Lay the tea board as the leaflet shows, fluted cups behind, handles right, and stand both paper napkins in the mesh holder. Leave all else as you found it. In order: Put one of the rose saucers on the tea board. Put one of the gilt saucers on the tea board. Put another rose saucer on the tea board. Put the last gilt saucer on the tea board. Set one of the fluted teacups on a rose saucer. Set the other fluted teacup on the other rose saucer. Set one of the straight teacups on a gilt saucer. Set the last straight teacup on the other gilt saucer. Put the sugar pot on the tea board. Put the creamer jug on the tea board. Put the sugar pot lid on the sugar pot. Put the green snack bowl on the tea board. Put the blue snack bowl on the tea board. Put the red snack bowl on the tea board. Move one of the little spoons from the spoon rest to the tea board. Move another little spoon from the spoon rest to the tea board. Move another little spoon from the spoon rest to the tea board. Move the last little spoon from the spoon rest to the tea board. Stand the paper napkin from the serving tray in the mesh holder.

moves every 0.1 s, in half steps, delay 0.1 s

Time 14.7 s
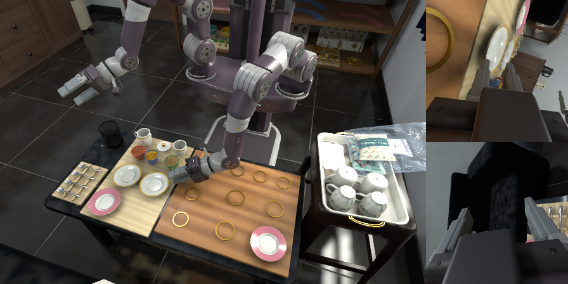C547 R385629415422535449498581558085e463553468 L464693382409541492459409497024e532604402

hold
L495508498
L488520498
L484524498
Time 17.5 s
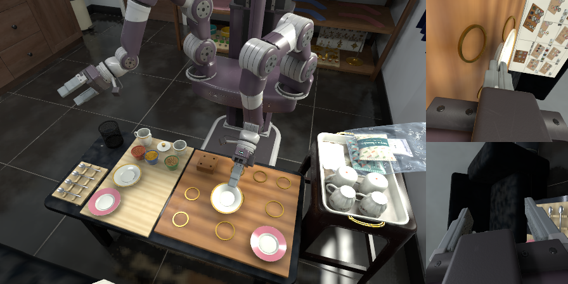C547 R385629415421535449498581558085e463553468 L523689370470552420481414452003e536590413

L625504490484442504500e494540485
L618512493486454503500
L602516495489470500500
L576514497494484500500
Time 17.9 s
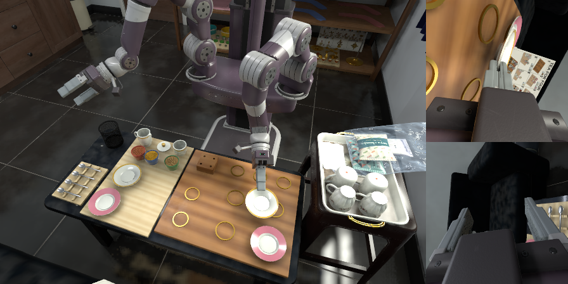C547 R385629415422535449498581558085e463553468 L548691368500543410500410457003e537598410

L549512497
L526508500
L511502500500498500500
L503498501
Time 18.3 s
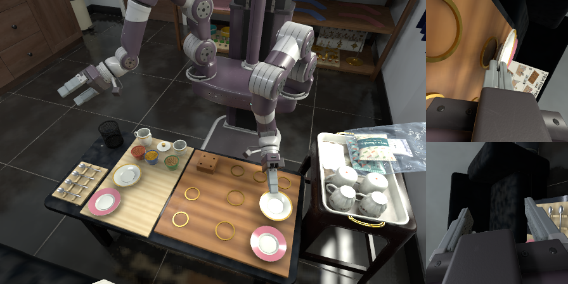C547 R385629415422535449498581558085e463553468 L557694367504542409502409458003e543604404

hold
L501500502
L502508504
L500516506
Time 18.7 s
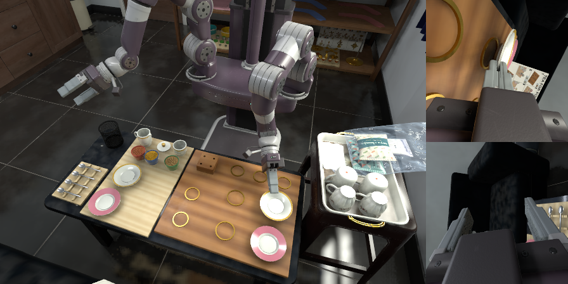C547 R385629415421535449498581558085e463553468 L557694367505542410502409458003e543604404

L500518504
L501514502
L504508498
L503502497500500500519
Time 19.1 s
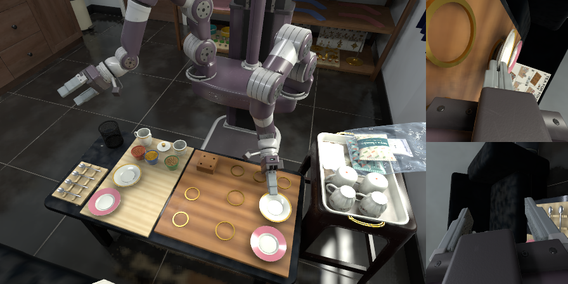C547 R385629415422535449498581558085e464553468 L557698367505542409502409458003e542608404

L501498497
hold
hold
L501498502
L498496516
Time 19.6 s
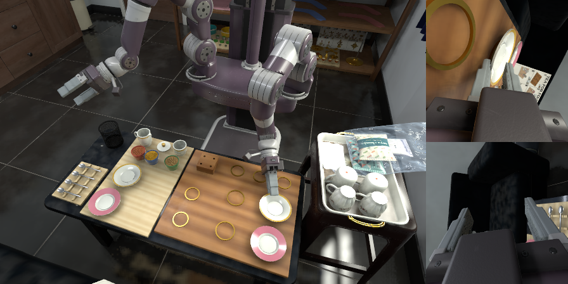C547 R385629415421535449498581558085e463553468 L557698367505542410502409458022e542608404

L493488531
L476468525500502500500
L451450511500506500505
L422452499502512499500
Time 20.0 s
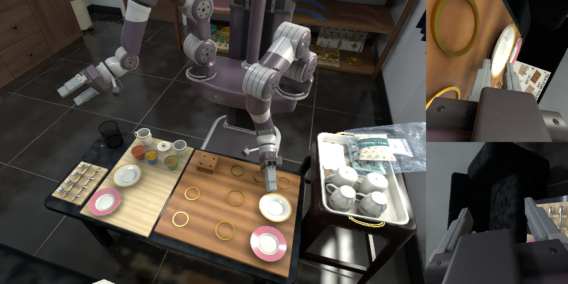C547 R385629415421535449498581558085e464553468 L555695371504543410502409458022e538605409

L400462493504516498497
L385476488506526498500
L381488490506534500500
L378494491506538500500
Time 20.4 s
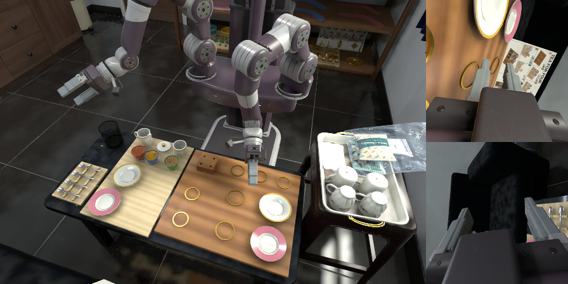C547 R384629416421535449498581558085e463553468 L535687371494545411496411455024e531593417

L380498493506540500500
L377498494506542500500
L379498493504544500500
L377498494503544501500
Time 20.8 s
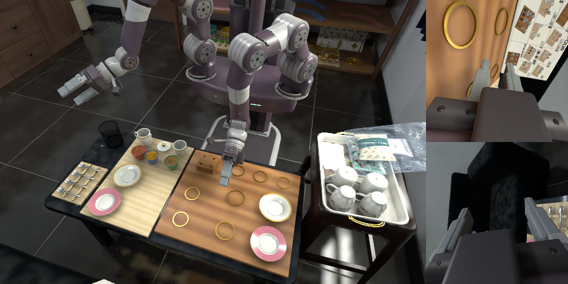C547 R385629415422535449498581558085e464553468 L505686370467549419480413455024e528590419

L379498495503544501500
L379496495502546504500
L381496494500546504500
L384496495500544504500
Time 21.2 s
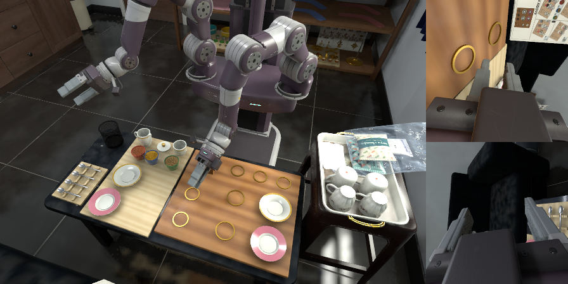C547 R384629415422535449498581558085e464553468 L482686369446549431469413462024e526591418

L382496496500542504500
L382496496498540505500
L384498495496540506500
L386504495496536506500
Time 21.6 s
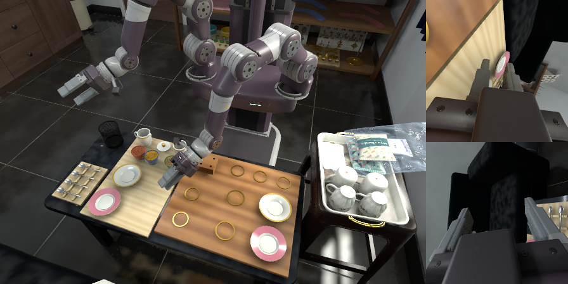C547 R385629415421535449498581558085e464553468 L453686368425546452461411475024e522599414

L388510496496532506500
L401518495496524506500
L413524494497516503500
L436524496499510503500
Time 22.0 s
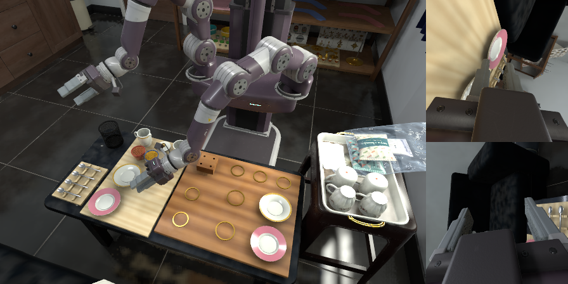C547 R385629415421535449498581558085e464553468 L430689368416542467460409485024e516615412

L460518497
L484510498
hold
L502498499
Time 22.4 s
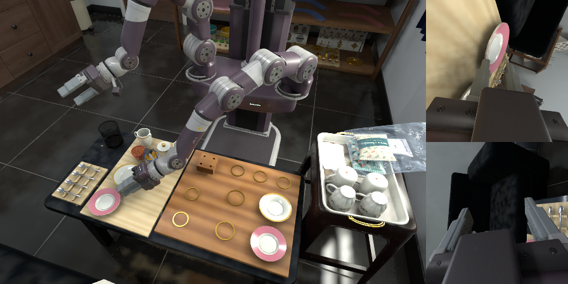C547 R385629415422535449498581558085e464553468 L422693368414542469461409487024e514621413

hold
L502500499
L498510496
L493520492500498500500
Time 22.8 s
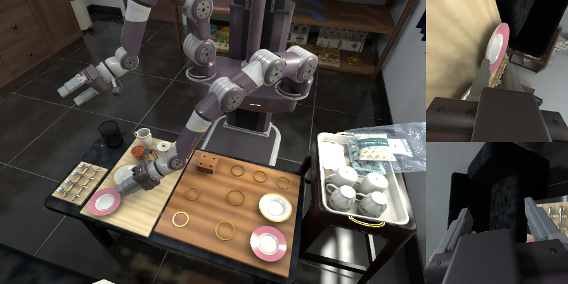C547 R385629415422535449498581558085e464553468 L422693367414541469461409487024e514623413

L488524492
L486518493
L486510493501500502500
L487504495
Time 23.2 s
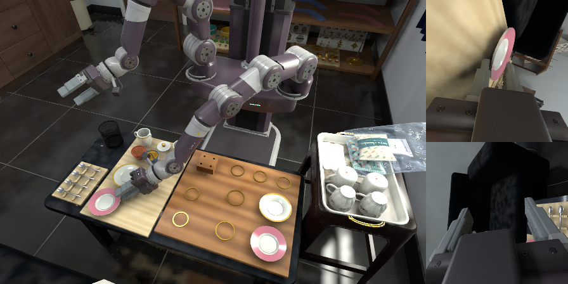C547 R385629415422535449498581558085e464553468 L419698366415542469461409486024e514629413

L487500495
L487500495
hold
hold
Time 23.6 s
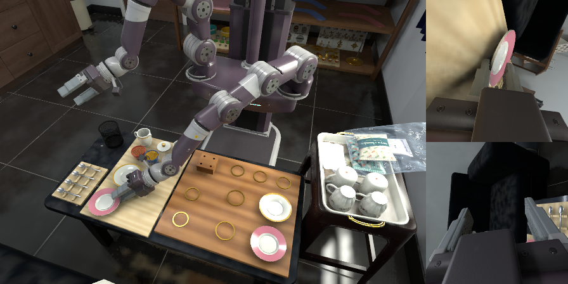C547 R385629415422535449498581558085e464553468 L416698364414541469461409486024e514635413

L501498502500500500476
hold
hold
hold
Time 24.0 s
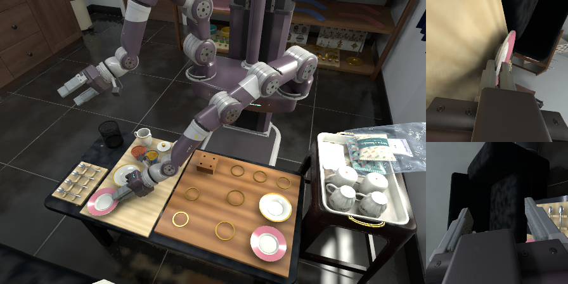C547 R384629415422535449498581558085e464553468 L416699364415542469461409486003e514635413

L504486500
L508468499
L528454495500498500500
L559454491500494500500
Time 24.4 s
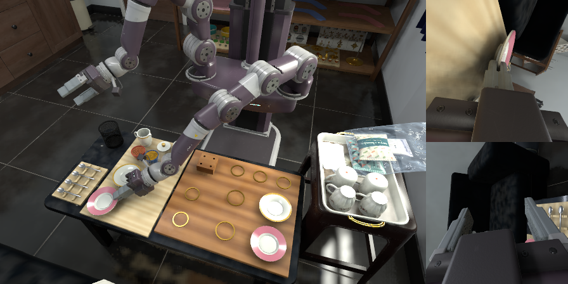C547 R384629415421535449498581558085e464553468 L417695364415542469461409486003e514627412

L587462486500488500500
L602476485500484500500
L605488483501482497500
L608494480501480497500
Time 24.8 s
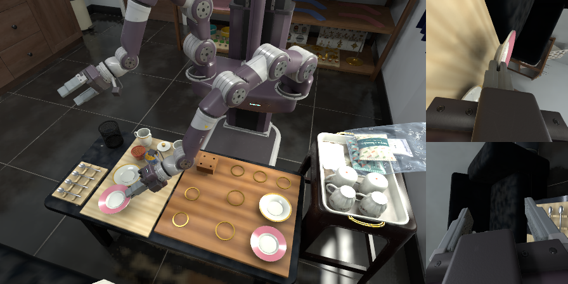C547 R385629415422535449498581558085e464553468 L433689361417542462462409483003e518613410

L610496479500478500500
L611498481500478500500
L611498481500478500500
L610498479500476500500
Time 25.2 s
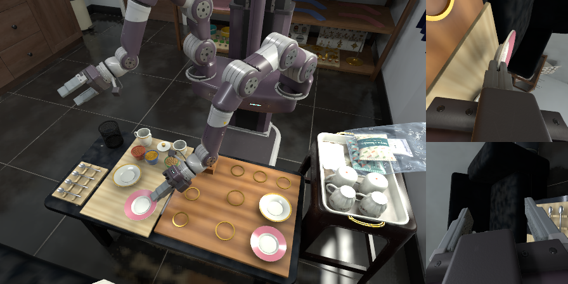C547 R385629415422535449498581558085e464553468 L459688357425543450464410476003e527602407

L612500478500476500500
L611500481500476500500
L611498481498476501500
L611498481498478501500
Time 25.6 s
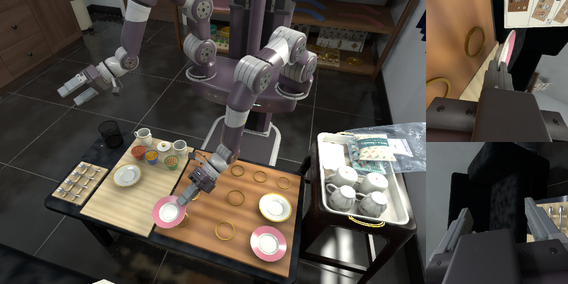C547 R385629415422535449498581558085e464553468 L482689352435543438469410470003e535598404

L614502482498480501500
L612506483498480501500
L605510483498484501500
L597516484498488501500e549518467
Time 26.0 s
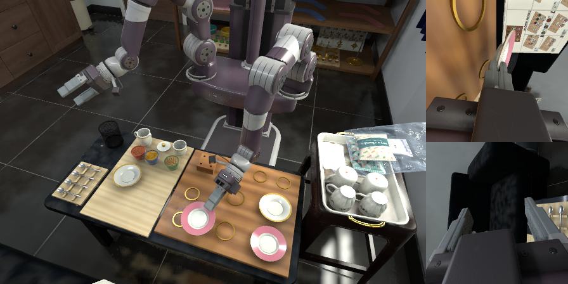C547 R385629415422535449498581558085e464553468 L502689348443542430473409467003e543597400

L579518487498492501500e546522469
L555516493e535518479
L531510496e521512489
L514502498e510504494
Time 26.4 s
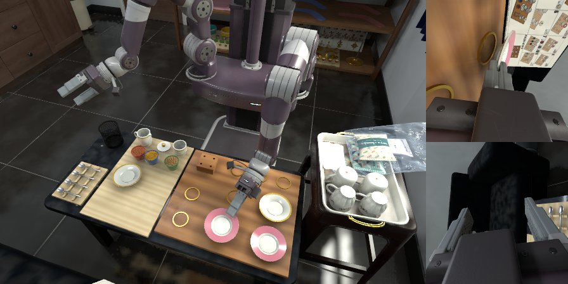C547 R385629415422535449498581558085e463553468 L519693345447542426475409466003e553601394

hold
hold
hold
L502506499
L504516498
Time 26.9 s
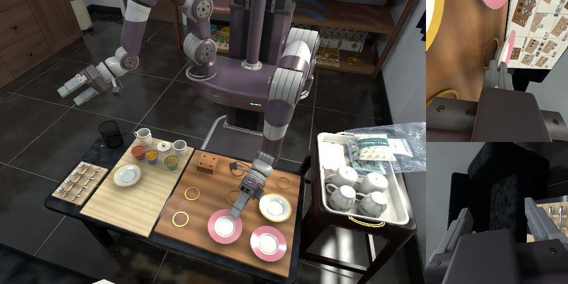C547 R385629415421535449498581558085e463553468 L520694345447542426475409466003e554602393

L504520498
L502516499
L499506498
L498500496500500500519
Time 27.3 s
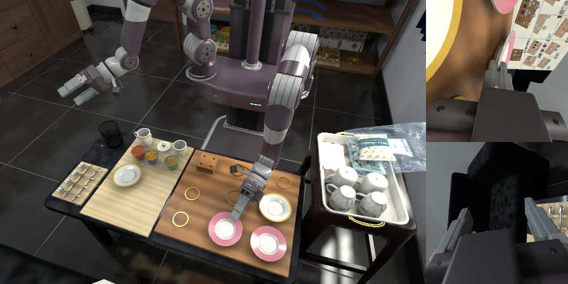C547 R385629415422535449498581558085e463553468 L521698344447542426475409467003e554605392

hold
L500498500
hold
hold
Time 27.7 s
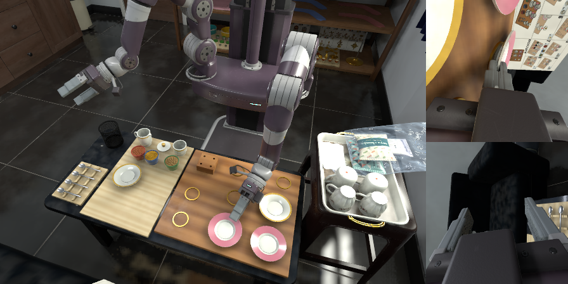C547 R385629415421535449498581558085e463553468 L520698344447542426475409466003e554605392

hold
hold
hold
L502498504
L508496514
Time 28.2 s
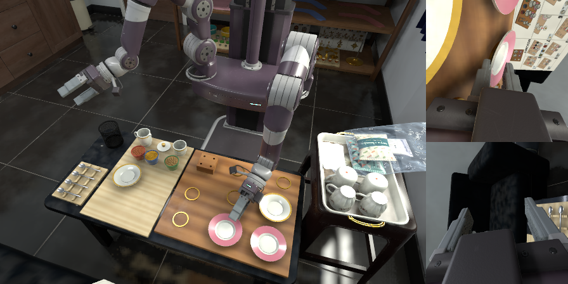C547 R385629415421535449498581558085e463553468 L520698344447542426475409466022e554605392

L512488525
L501470530
L480450530500504500504
L451440533502512499500
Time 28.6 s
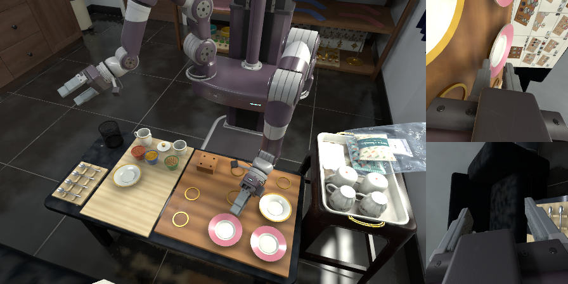C547 R385629415421535449498581558085e463553468 L521694349447542426475409466022e554602394

L426440535501520497497
L409456537503528497500
L400472541503534497500
L395486545504538498500
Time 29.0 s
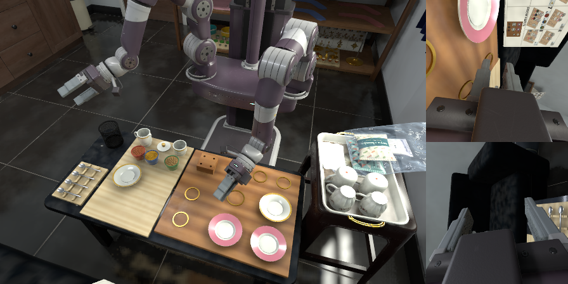C547 R385629415421535449498581558085e463553467 L505683357437544436468410469023e547590401

L394492547504542498500
L395496549502544499500
L395498549500546500500
L395498549501546502500
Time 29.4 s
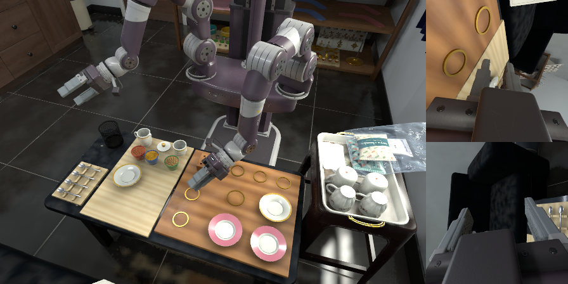C547 R385629415421535449498581558085e463553468 L480682368420546461458411481023e538589405

L399498548501544502500
L399498548502542504500
L399502548500540504500
L402512546500538504500
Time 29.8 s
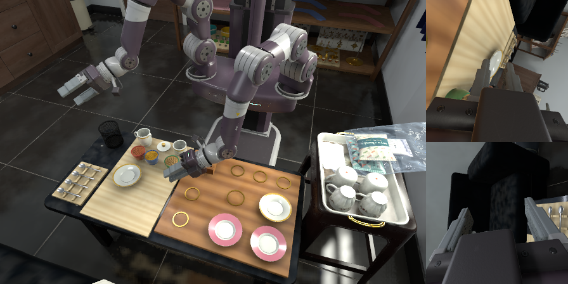C547 R385629415421535449498581558085e463553468 L458683379411545487456410494023e530594406

L406522545500536504500
L419532539500528504500
L433538532500518504500
L453534521
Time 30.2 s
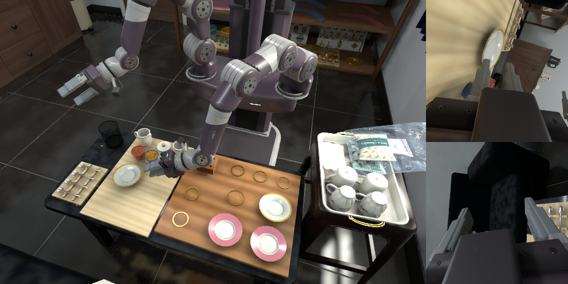C547 R385629415421535449498581558085e463552468 L440689387410542505458409503023e522607407

L471524514499504503500
L488512507
L495504504
hold
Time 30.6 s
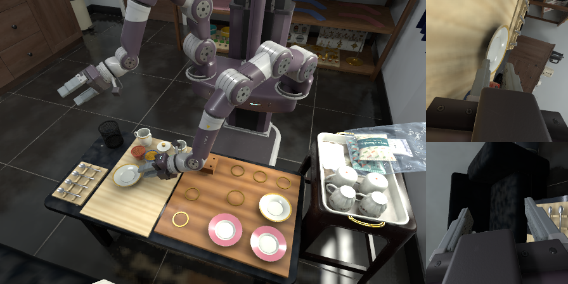C547 R385629415422535449498581558085e463552468 L436693389409541506459409504023e520612409

hold
L496508502
L490520502
L486522503
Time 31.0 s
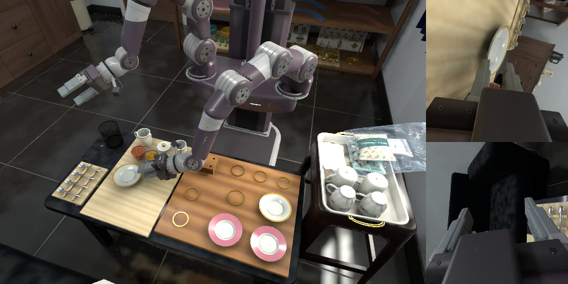C547 R385629415421535449498581558085e463552468 L435695389409541506459409504023e519613409

L486518503
L487510501
L485504500
L486502502
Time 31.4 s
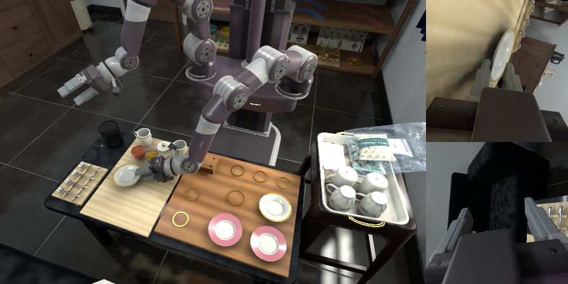C547 R385629415422535449498581558085e463552468 L432698390409541506459409504023e518618409

L486498502500498500477
L492498501
hold
hold
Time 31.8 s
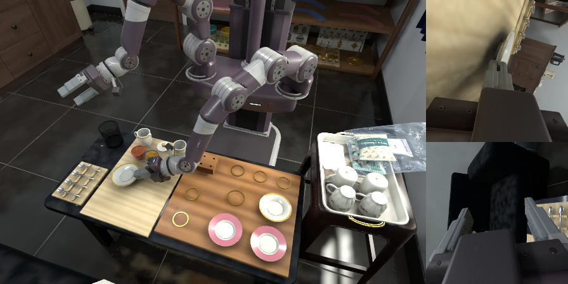C547 R385629415422535449498581558085e463552468 L429699390409542506458409503003e517620410

L502494499
L504476500
L513454499
L533434497500496500500
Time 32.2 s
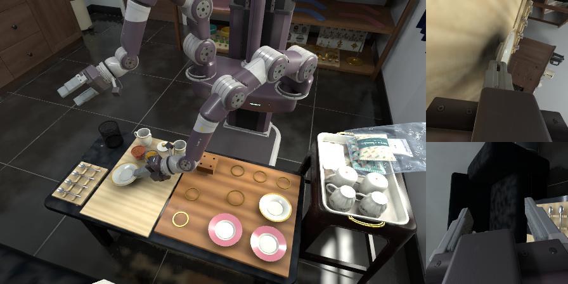C547 R384629415422535449498581558085e463552468 L430696390409542506458409503003e517618410

L557424492499492498500
L582438488499488498500
L601460487500486500500
L611478485502482499500
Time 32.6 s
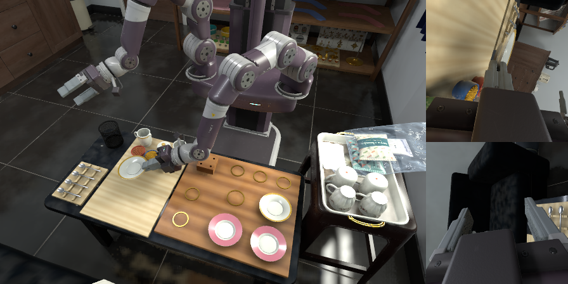C547 R384629415422535449498581558085e463553468 L446682387410543497457409500003e525597409

L614490484502480499500
L615498486500480500500
L617500485500480500500
L616500483500478500500
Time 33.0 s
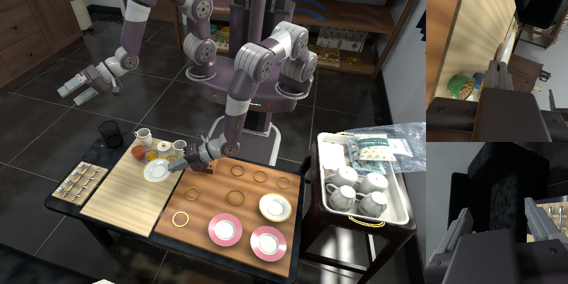C547 R384629415422535449498581558085e463553468 L470681383411543484457410493003e536590406

L618500482500476500500
L618500482500478500500
L619500484500478500500
L616500483498478501500
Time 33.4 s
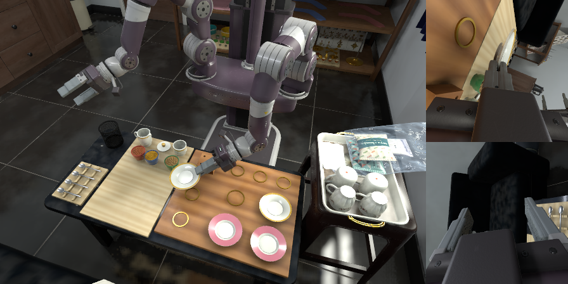C547 R385629415422535449498581558085e463553468 L492681379414543472459410487003e545588403

L616502483499478503500
L617512485499480503500
L615522486499482503500
L601538487500486500500
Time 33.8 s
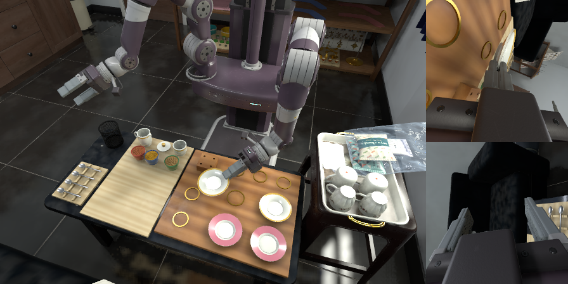C547 R385629415422535448498581558085e463553468 L520684375419542458462409481003e566591395

L582548490500490500500
L558544494500494500500
L538534498500496500500
L519518499
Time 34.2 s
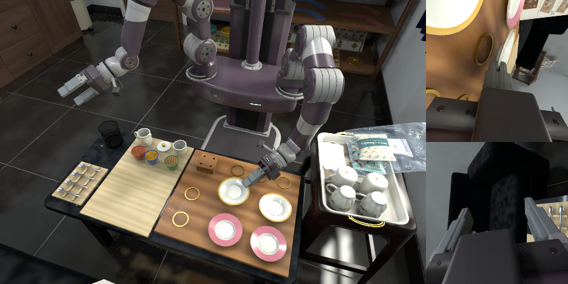C547 R385629415422535449498581558085e463553468 L532692373421542455463409480003e577599391

hold
hold
hold
L500508500
L500518500
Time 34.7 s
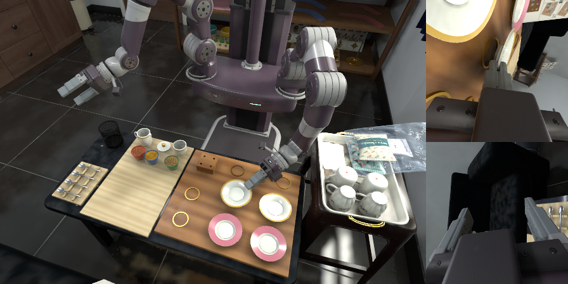C547 R385629415421535449498581558085e463553468 L533694373422542454463409479003e579601391

L501520502
L499514503
L498506501
L497500497500500500519
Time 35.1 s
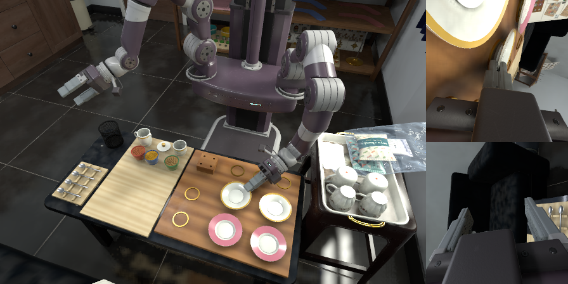C547 R385629415421535449498581558085e463553468 L533698373422542454463409479003e579606390

hold
hold
hold
L503498503
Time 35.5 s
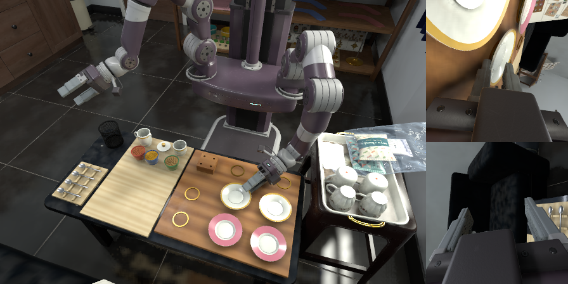C547 R385629415421535449498581558085e463553468 L533698372422542454463409479022e579606390

L513496510
L522488517
L520464522499500498505
L513440523498498496511
